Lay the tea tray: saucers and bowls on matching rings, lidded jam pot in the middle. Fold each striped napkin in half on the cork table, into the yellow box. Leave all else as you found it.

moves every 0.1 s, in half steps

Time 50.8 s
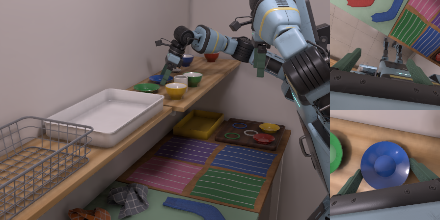C519 R498619689457590498495500600110e590590718 L574579566500600500511500599110e590561501

R496500500
R492500499
R492502499500500498500
R494502499
R496500499
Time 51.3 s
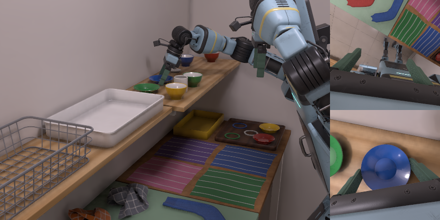C519 R496619689458591498495500600110e589590716 L574579566500600500511500599110e590561501

R498500500
hold
R500500500
hold
R500500500500498500495
hold
R500500500500500500495
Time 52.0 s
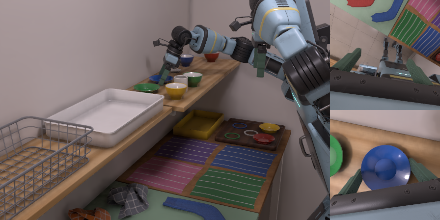C519 R496619689458591497494500600107e589590716 L574579566500600500511500599110e590561501

hold
R500500500500500500495
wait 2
R500498500
Re496506500
R500494500
R500490500
R500490500
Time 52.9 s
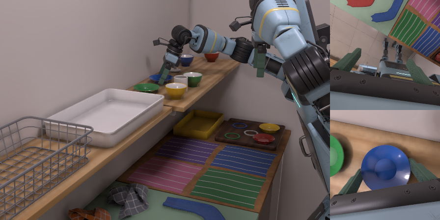C519 R496618689458591497494500600106e588590715 L574579566500600500511500599110e590561501

R500494502
hold
hold
hold
R502498500
R504496501
